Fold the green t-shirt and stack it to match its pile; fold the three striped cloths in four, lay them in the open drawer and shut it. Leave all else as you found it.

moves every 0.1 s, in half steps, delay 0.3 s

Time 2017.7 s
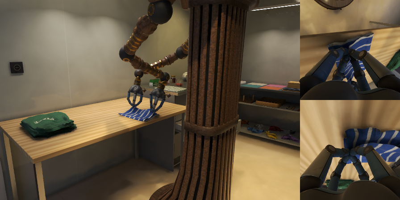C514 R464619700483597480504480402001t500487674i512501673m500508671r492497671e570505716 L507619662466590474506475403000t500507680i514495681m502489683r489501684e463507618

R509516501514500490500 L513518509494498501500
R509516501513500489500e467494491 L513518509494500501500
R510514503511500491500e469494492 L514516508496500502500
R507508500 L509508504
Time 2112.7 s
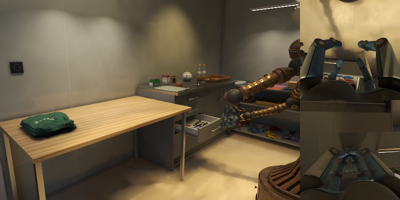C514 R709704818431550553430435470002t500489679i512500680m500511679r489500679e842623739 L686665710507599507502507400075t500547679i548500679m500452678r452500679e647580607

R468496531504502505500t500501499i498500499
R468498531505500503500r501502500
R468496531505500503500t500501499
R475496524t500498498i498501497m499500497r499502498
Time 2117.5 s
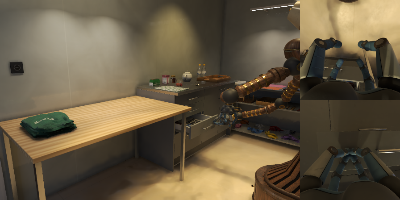C514 R691703835428543555434433466005t500488678i511501678m499512678r488500677e817625742 L680664715507599508502507400075t500547679i548500679m500452678r452500679e642580611

R521498478i496501498 B514500500
R521498478 B515500500
R522498479 B515500500
R523498477t500503499 B516500500
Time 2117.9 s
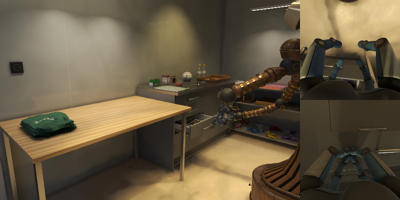C514 R691704834428543555434433466005t500488678i511501678m499513678r488500677e819627743 L676665719507599508502507400075t500547679i548500679m500452678r452500679e638580616

R525496476i496501498 B516500500
R523498477 B516501500
R525500476e525504486 B516501500
R523498475i496501498e525504486 B517500500
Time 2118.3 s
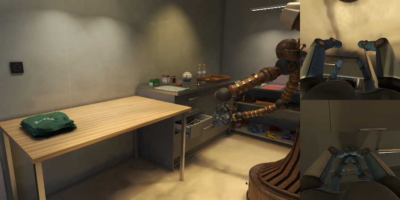C514 R691703834428543555434433466005t500488678i511501678m499513678r488501677e821628745 L671664724507599508502507400075t500547679i548500679m500452678r452500679e633580620

R523498477r502501499e525504486 B517500500
R526498477e525504486 B517500500
R526498477e524502483 B516500500
R523498477e523502485 B516500500
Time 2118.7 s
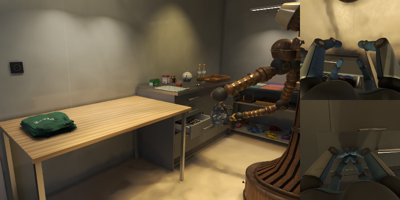C514 R691703834428543555434433466005t500489678i511501678m499513678r488501677e822630746 L666664728507599508502507400075t500547679i548500679m500452678r452500679e628580625

R522498476e523502485 B516500500
R522498476e523502485 B516500500
R523498477e520500485 B516500500
R522498479e520500485 B515500500
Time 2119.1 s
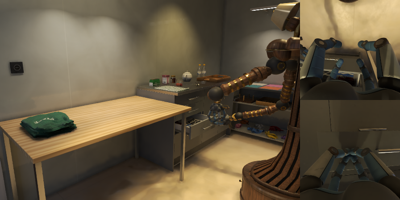C514 R691703834428543555434433466005t500489678i511502678m499513678r488501677e823631747 L661665734507599508502507400075t500547679i548500679m500452678r452500679e623580631

R522498479e519500487 B514500500
R521498478e519500487 B514500500
R518498481e516500487 B514500500
R517500483e515500489 B513500500
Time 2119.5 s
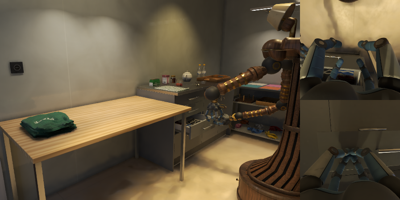C514 R691703834428543555434433466005t500489678i511502678m499513678r488501677e824631747 L655665739507599507502507400075t500547679i548500679m500452678r452500679e618580636

R519500484e515500489 B511500500
R517498483e515500489 B511500500
R516498484e511500491 B510500500
R512498486e510498493 B509500500
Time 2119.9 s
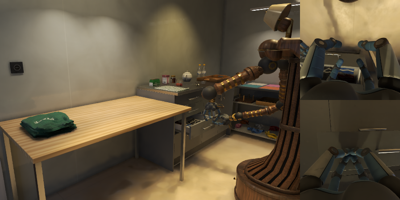C514 R691704834428543555434433466005t500489678i511502678m499513678r488501677e824631748 L651665743507599507502507400075t500547679i548500679m500452678r452500679e613580640

R511498488e507498493 B508501500
R511498488r503501499e507500493 B508501500
R510498490e506500495 B507500500
R509498491e507500497 B505500500
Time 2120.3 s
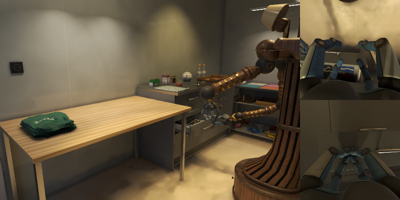C514 R691703834428543555434433466005t500489678i511502678m499513678r488501677e825631748 L648664746507599507502507400075t500547679i548500679m500452678r452500679e610580643

R507498493e504498501 B504500500
R505498493m499496498e502498504 B503500500
R504498498e501498506 B502500500
R504500498e499500504
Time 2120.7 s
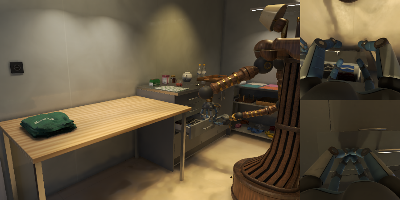C514 R691703834428543555434433466005t500489678i511502678m499513678r488501678e825631748 L646665748507599507502507400075t500547679i548500679m500452678r452500679e608580645

Re498500503
hold
hold
hold
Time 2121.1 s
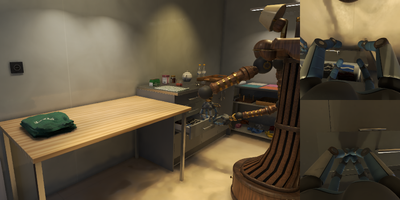C514 R691704834428543555434433466005t500489678i511502678m499513678r488501678e825630749 L646665748507599507502507400075t500547679i548500679m500452678r452500679e607580646

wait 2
R498498503
R493498507502500501500
R489498509
R487498511502500501500r502501499
R489498512503500502500
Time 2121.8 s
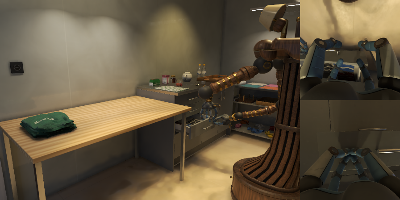C514 R691703835428543555434433466004t500489678i511502678m499513678r488501677e825630750 L646664748507599507502507400075t500547679i548500679m500452678r452500679e607580646

R488498514
R479498522500500503500
R469498530502500504500
R466498535t500502500m498497499
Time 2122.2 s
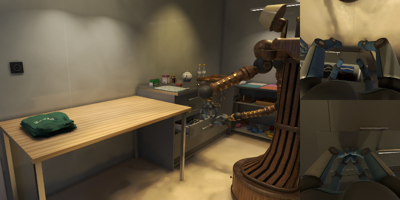C514 R688704837428541556435433465004t500489678i511502678m500513678r488501677e821632749 L646665748507599507502507400075t500547679i548500679m500452678r452500679e607580646

R465498532503502502500
R467498533505502503500t500502499
R468496531r501500499
R468496531502500504500
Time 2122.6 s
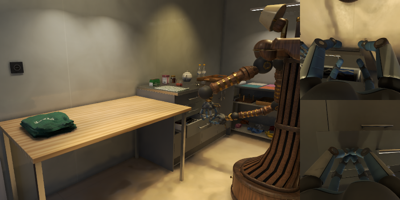C514 R683704843427539556436432464004t500489678i511501679m500513678r489501677e814633752 L646665748507599507502507400075t500547679i548500679m500452678r452500679e607580646

R467498533502500504500
R469498530503502502500t500502499m498498499
R471498526503502502500i496500498
R475496524503500502500
